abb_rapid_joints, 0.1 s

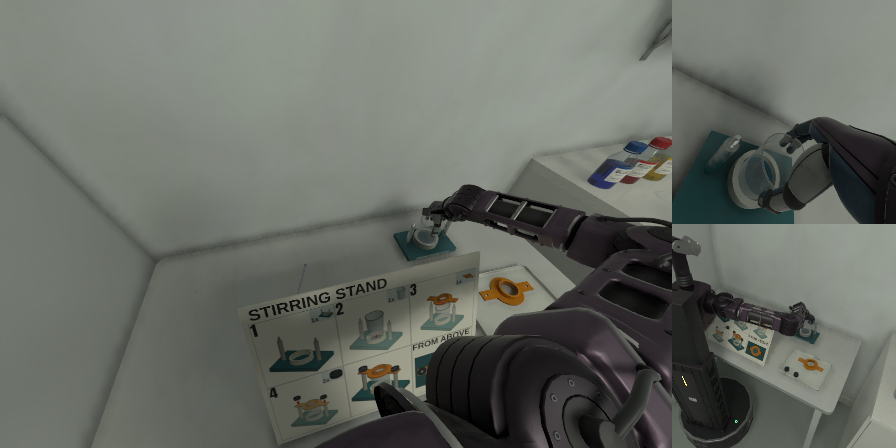R joints 109 99 -128 101 -130 48 -121, 383 -536 92, 0 0 -100, 78 -62 0, 57, tips 13 5 104, 20 75 105, 5 74 105, -8 36 47, -18 35 43. Torso joints 619. Base. Head -30 46. Camera 119 -44 591, 60 -35 -72, -50 -87 0
MoveAbsJ [109.4,99.0,-127.9,100.8,-130.0,48.1,-120.6], vmax, fine, tool0;
g_MoveTo 57.3;
Set_thumb [13.2,4.7,104.2];
Set_index [20.1,75.0,105.2];
Set_middle [5.1,74.2,105.0];
Set_ring [-8.1,35.6,47.0];
Set_little [-18.3,35.0,42.6];
Set_torso [618.6];
Set_base [0.0,0.0,0.0];
Set_head [-30.1,45.9];

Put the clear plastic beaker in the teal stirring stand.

MoveAbsJ [108.6,98.2,-129.1,100.0,-130.9,46.4,-118.9], vmax, fine, tool0;
g_MoveTo 42.2;
Set_thumb [13.7,21.2,103.1];
Set_index [19.3,65.3,105.2];
Set_middle [5.1,65.6,104.0];
Set_ring [-8.1,35.7,46.9];
Set_little [-18.1,35.0,42.5];
Set_base [0.0,-0.1,0.0];
